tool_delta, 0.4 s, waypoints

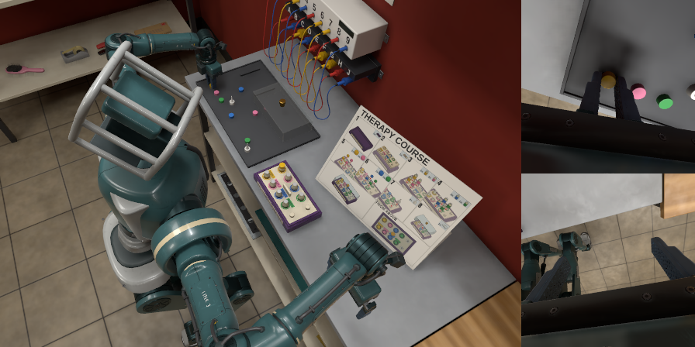R 193 889 285, 0 100 0, 45 0 -89, 110. L -198 1111 1193, 0 100 0, 62 0 -79, 19. Base. Camera 1937, 0 83 56, 100 0 0

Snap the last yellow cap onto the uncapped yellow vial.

R500500500 L493535460500500503491 B500500500
